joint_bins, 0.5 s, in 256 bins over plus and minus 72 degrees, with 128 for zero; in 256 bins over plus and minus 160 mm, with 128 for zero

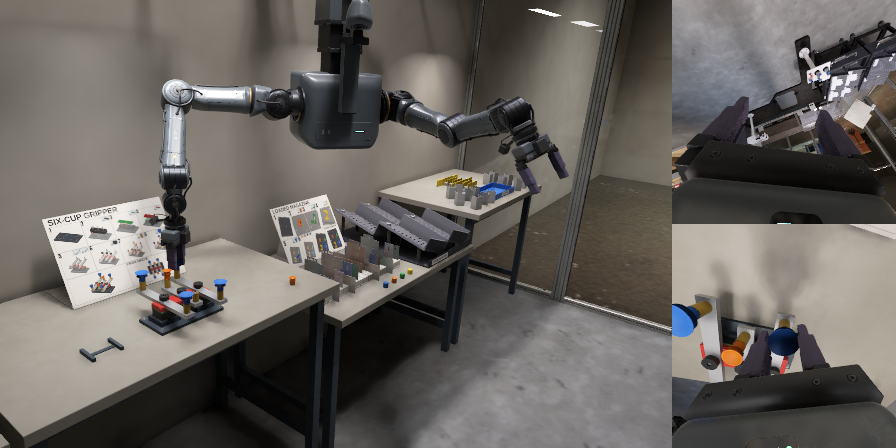R joints 12 97 -66 96 -35 2 38, 221 -625 979, 1 -1 -100, -81 59 -2, 38. L joints 78 8 -22 37 -18 -87 21, 807 307 1358, 43 37 -83, -9 93 36, 94. Torso joints 632. Base. Camera 1877 -743 1658, -88 36 -31, 36 93 5

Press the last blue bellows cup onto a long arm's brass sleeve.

128 128 128 127 127 128 128 143 128 128 128 128 128 128 128 255 128 128 128 128
